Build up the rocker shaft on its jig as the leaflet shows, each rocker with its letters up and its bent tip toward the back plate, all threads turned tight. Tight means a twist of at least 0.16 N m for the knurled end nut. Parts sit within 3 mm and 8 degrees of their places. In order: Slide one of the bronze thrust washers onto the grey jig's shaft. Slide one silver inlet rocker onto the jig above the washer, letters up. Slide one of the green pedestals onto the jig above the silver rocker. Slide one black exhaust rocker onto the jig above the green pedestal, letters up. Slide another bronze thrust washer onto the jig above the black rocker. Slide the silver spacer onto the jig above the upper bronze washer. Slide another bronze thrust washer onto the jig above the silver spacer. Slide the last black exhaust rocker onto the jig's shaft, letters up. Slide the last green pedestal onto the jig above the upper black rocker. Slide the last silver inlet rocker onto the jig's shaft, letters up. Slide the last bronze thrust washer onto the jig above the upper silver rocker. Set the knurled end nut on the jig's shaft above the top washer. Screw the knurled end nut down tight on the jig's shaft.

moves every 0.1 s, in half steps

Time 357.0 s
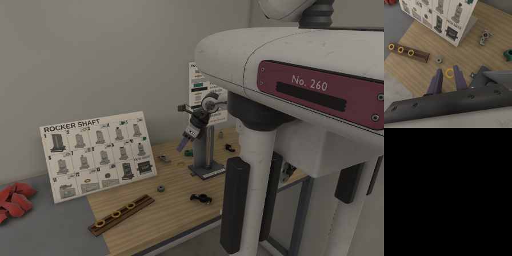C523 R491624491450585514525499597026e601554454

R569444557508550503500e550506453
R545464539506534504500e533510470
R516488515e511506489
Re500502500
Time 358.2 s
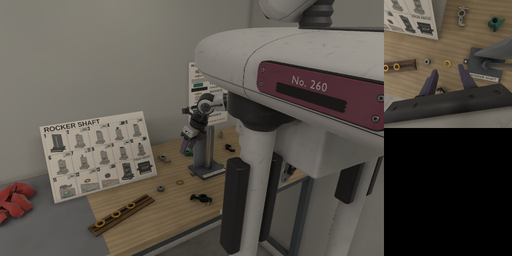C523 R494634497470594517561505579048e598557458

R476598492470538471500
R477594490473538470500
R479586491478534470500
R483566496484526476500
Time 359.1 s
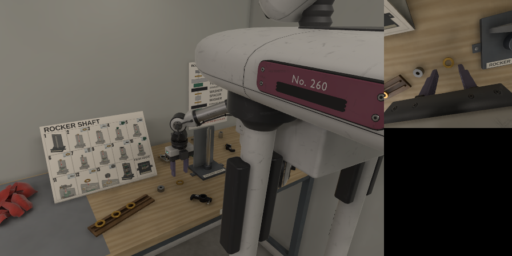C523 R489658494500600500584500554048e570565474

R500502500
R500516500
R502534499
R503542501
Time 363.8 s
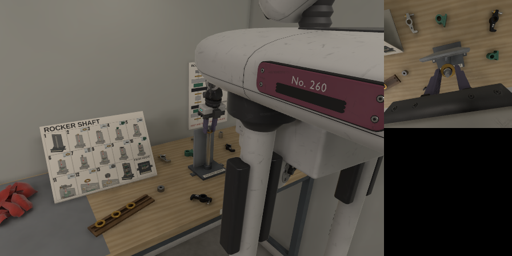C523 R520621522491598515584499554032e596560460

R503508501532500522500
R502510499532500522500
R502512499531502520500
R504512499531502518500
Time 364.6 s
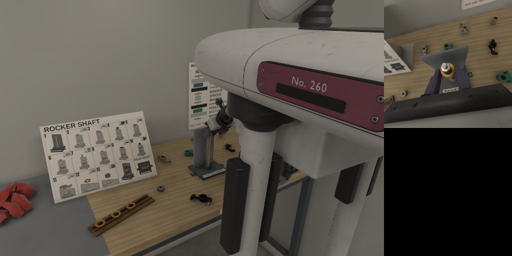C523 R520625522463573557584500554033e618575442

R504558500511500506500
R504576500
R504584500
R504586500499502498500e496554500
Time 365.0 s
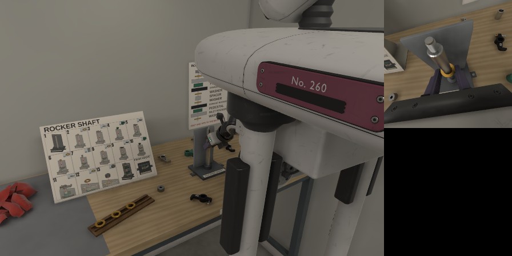C523 R520641522461570560584500554033e620589440

R504586500e495552498
R504582500e494552496
R504574500e492548497
R504554500
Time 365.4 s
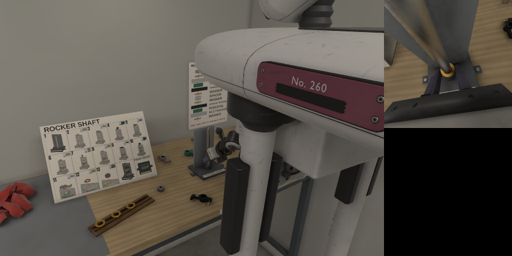C523 R520657522461570560584501554033e618600439

R503536501
R503518501
hold
hold
R503500503499500498511
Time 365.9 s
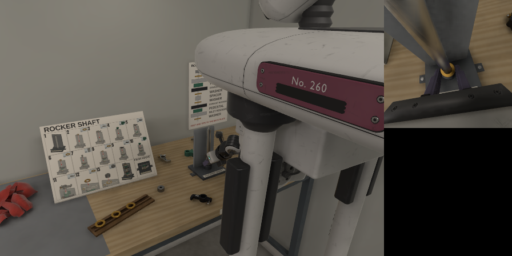C523 R520660522461570560584500554032e618603439

R503498503
hold
hold
hold
hold
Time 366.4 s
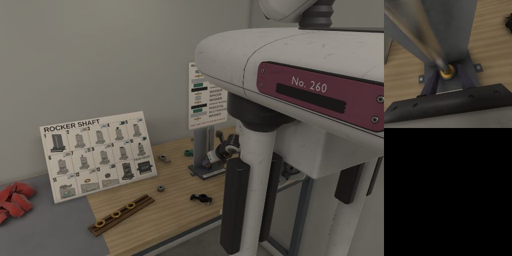C523 R520660522462571560584500554043e618603439

hold
R513492478
R528484455500500500540
R537470441498502501540
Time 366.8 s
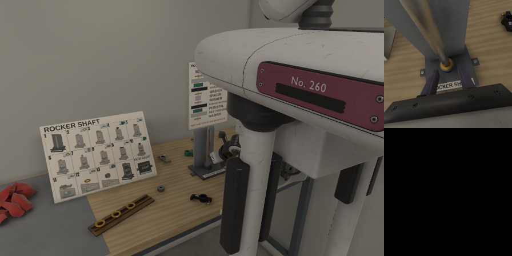C523 R523658517462571560584500554043e621602435

R537452441493506503540e538458447
R524420461485514506540e522430479
R507394485478520509540e507416508
R497380497474524510500
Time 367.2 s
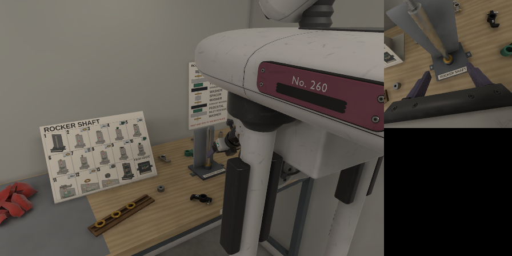C523 R528639509465576555590510543092e626589429

R492376501474526510500e487414528
R483378506474528510500e478412536
R472384515472532511500
R447404529469536510500
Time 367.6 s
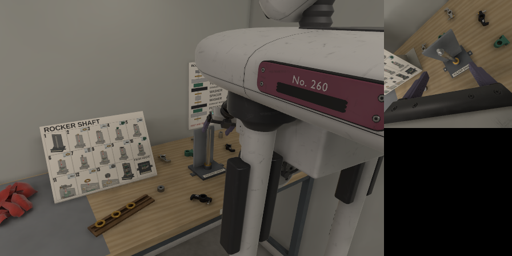C523 R524614511471584546596523518096e621571437

R422428543469538508500
R404458556472536506500
R397482561476534505500
R395496562478532504500
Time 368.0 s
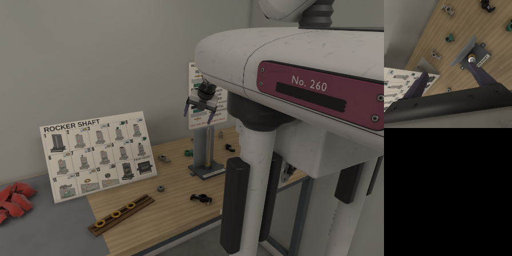C523 R503606523478591534595528486096e599560458

R394502564480530503500
R394506564482532503500
R396512563481534501500
R403530561478538500500
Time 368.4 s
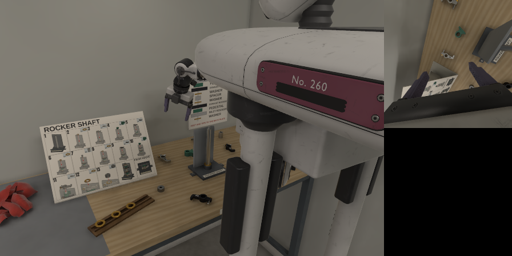C523 R480607536484596524588524459096e570559473

R412554555478540500500
R433586543480542497500
R455610528479542495500
R478626515483540494500
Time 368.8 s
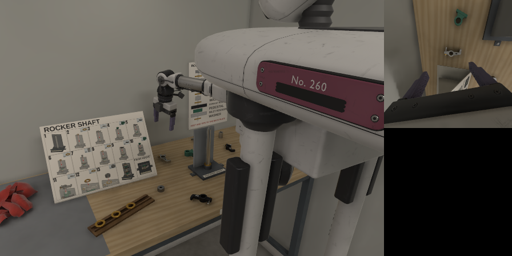C523 R467626543492599511571513431096e543568478

R494630507485536495500
R501626504487532494500
R501616502487530494500
R498590501492522495500
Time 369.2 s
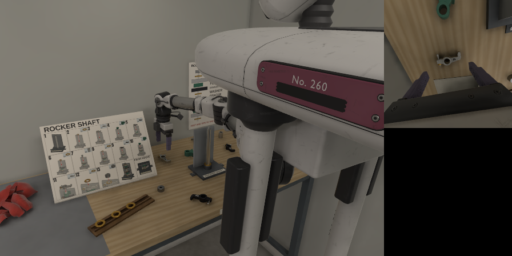C523 R466651544498600502553502415096e532582479

R500560500494516496500
R503528501
hold
hold
hold
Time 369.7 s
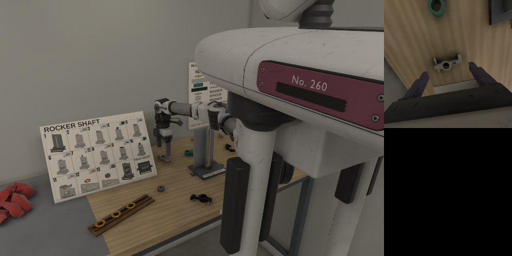C523 R467657544500600500549500413096e528586478

R500518500
R500536500
R500544500
R501538502
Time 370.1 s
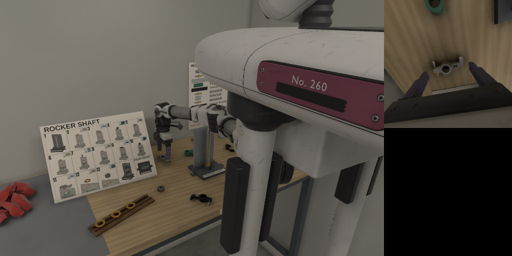C523 R467663544500600500549500413096e527589478

R498532501
R498526501
R500516500
R502508499
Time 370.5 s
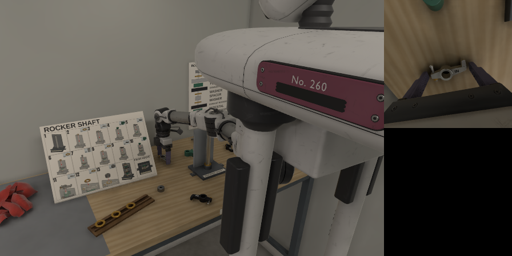C523 R466668544500600500549500413096e525593477

hold
R500502500
R500502500500500500478
hold
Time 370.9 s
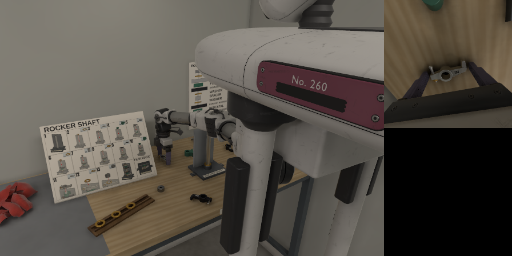C523 R467669544500600500549500413096e525593477

hold
hold
hold
hold
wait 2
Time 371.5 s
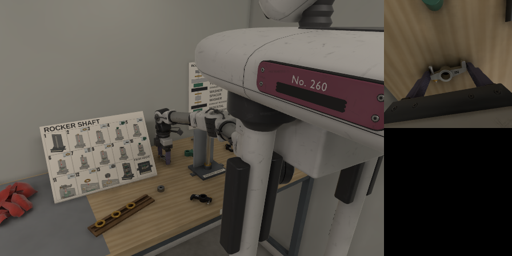C523 R467669544500600500549500413082e525593477

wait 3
R500500500500500500492
hold
hold
R500474500
R502446499500498500500
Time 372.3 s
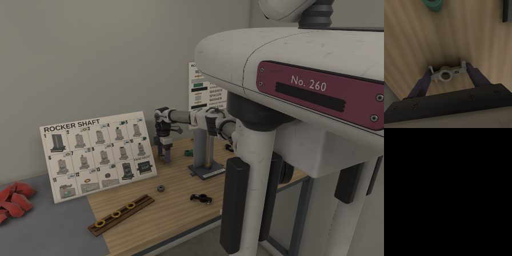C523 R467666544500600500549500413081e526592477

R513424495500488500500
R525416488500474500500
R542406482500458500500
R555400475500444500500
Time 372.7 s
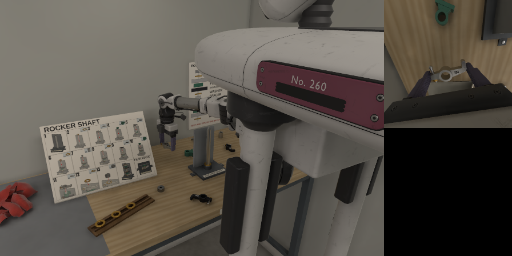C523 R472650542500600501564501423081e537582479

R562396472500436500500
R564396471499434498500
R564398471499434498500
R564400471500436500500
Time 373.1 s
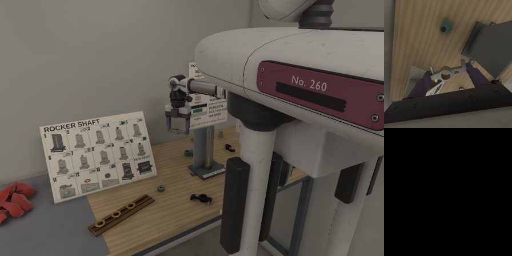C523 R487625535500600501594500467081e555569478

R566406471500436500500
R571414466499434498500e571468477
R582440462499434498500
R596468459497436499500
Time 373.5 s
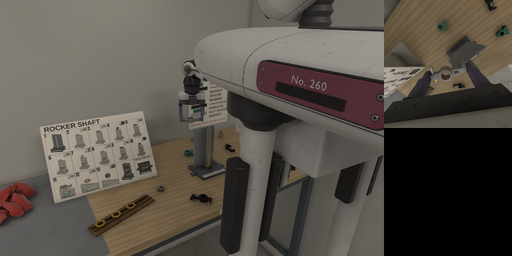C523 R503610527500600501599500515081e572562473

R603490456498438501500
R599500456500442500500
R578506464500454500500
R553506476497468499500
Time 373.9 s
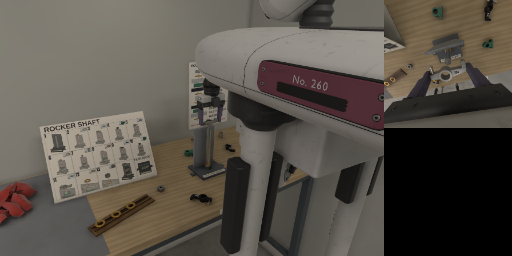C523 R522610519500600501586500550081e592562464

R526504490497484499500
R507500497
hold
hold
R490502519
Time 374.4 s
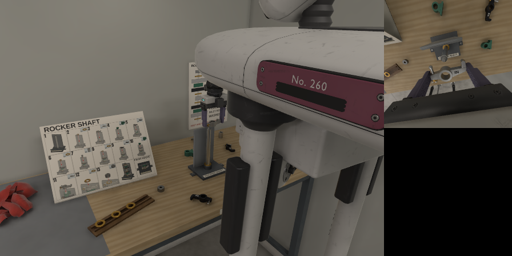C523 R524610518500600500584500554081e594563463

R481508533
R483520528
R491528514
R497524503
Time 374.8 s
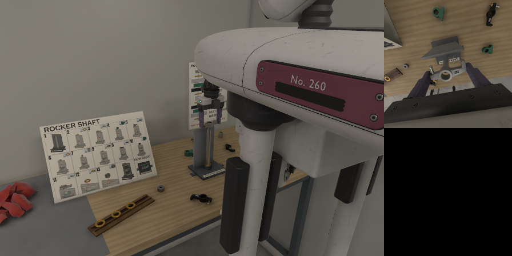C523 R521613523500600499584500554081e590565466

R500518500501500502507
R500518500
R500520500
R500524500505500502500
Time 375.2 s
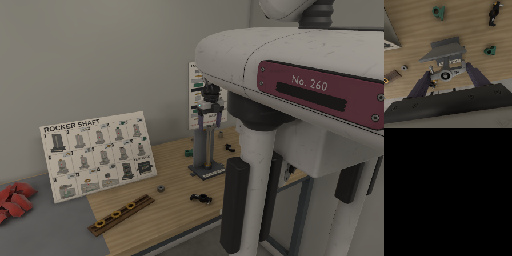C523 R521619524500600500584500554081e590567466

R500524500510500505500
R500518500520500512500
R501512502526502518500
R501508502531502520500
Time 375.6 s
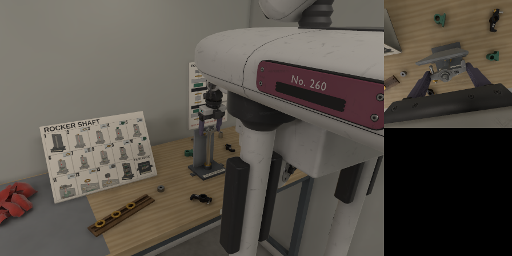C523 R521623524491599513584500554082e598571462

R501508502531500520500
R503508501531500520500
R503508501531500520500
R503508501531500518500
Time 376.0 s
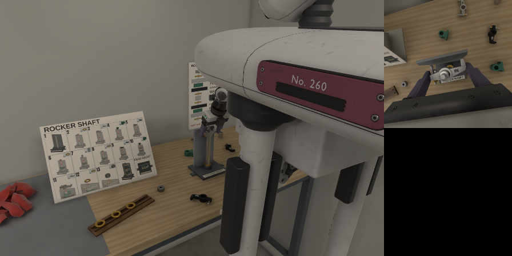C523 R520625524477590536585500553082e609578453

R503508501531500518500
R503510501531500518500
R504514500529500519500
R504530500522500513500
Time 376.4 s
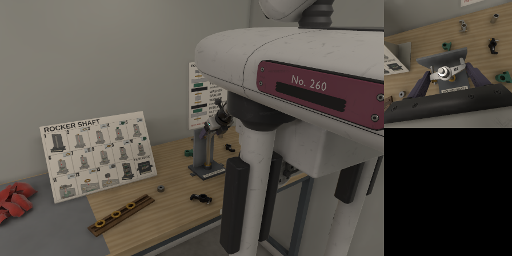C523 R520627524464575555584501554082e617589443

R504552500513500506500
R504570500505500502500
R504580500
R504584500
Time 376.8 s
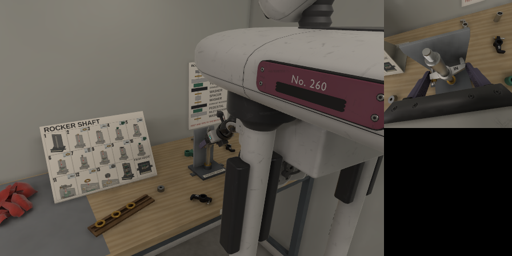C523 R520640524461570560584501554081e618601439

R504582500
R504578500
R504570500
R504552500
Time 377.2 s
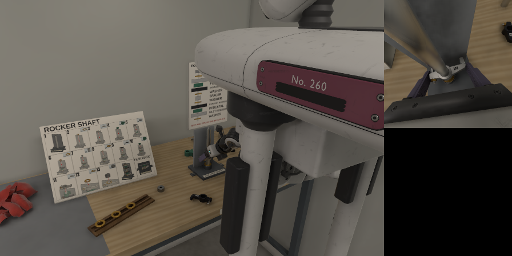C523 R520656524461570560584500554082e616611437

R503534501
hold
R503504501
hold
hold
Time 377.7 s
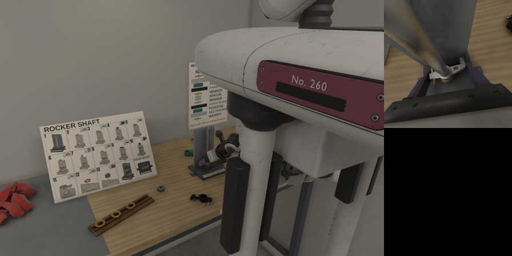C523 R520660524461570560584500554081e616614436

R503500501499502498510
hold
hold
hold
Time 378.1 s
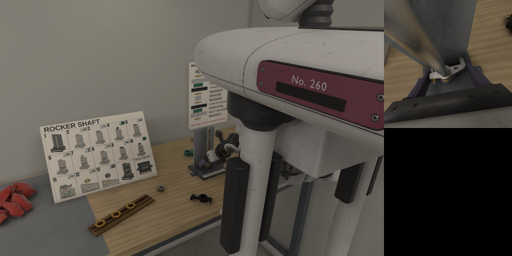C523 R520660524462571560585500553089e616614436

hold
hold
R500500500
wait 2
R514494480
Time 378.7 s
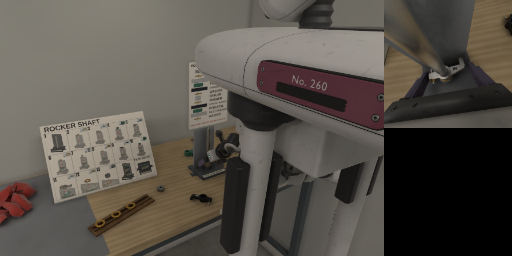C523 R520660524462571560585500553091e616614436

R528486457500500500460
R546480448494508502460e538482447
R555480453486516503460
R553490482478530504500
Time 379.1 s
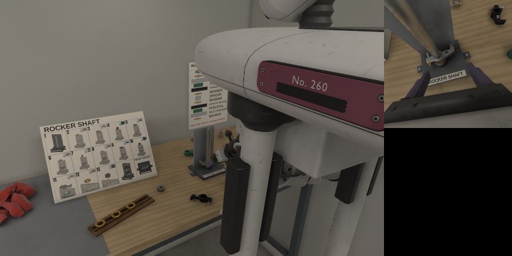C523 R531656514466574558589504546080e623611426

R548498514472540504460
R544502532470546505473
R546502536472550504500
R545500534475552501500
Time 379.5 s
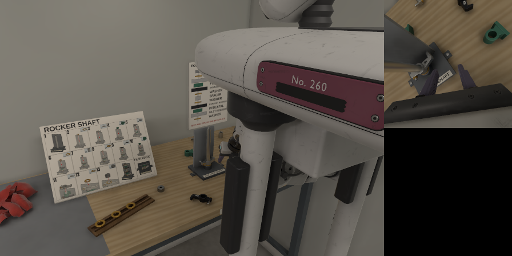C523 R541656520483585550599514510046e620609431

R544500532478552500500
R545500534482552498500
R545500534484552498500
R545498534486554497500
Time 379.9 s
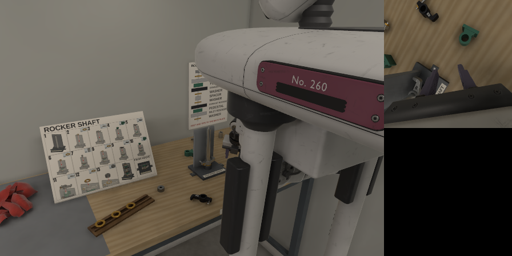C523 R549656527500591542596512475046e615608440

R545500534488554496500
R545500534491554493500
R544498532495556491500
R544496532496556491500
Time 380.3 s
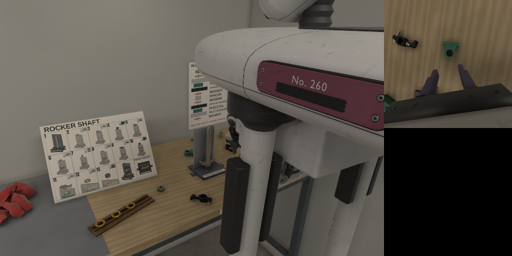C523 R560656535522593530574504433046e609606449

R544496532498552490500
R538498526500544489500
R527498520503534490500
R515498511502518495500
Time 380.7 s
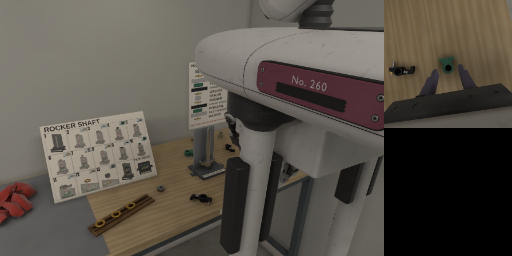C523 R567656540536591522552500414046e602604456

R506498504501506497500
hold
hold
R504518505
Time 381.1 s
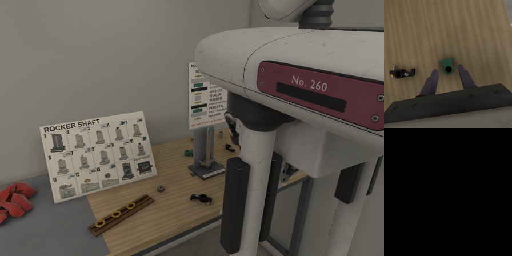C523 R568656541537591522551500414046e602603456

R507536508500500500500
R507544506
R503540503
R501534502500502500500
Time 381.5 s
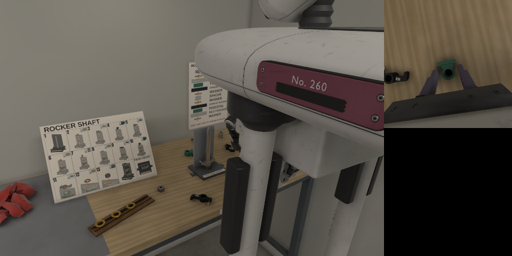C523 R569665542537591521550500414046e601607456

R499526503
R500518500
hold
R500502500
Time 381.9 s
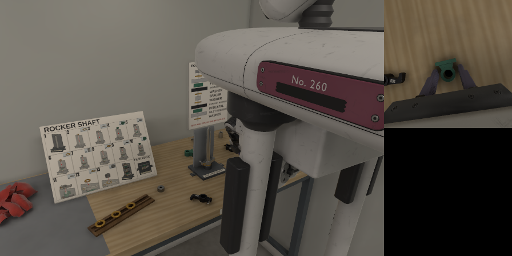C523 R569668542537591521550500413046e600609456

R500500500500500500478
R500502500
hold
hold
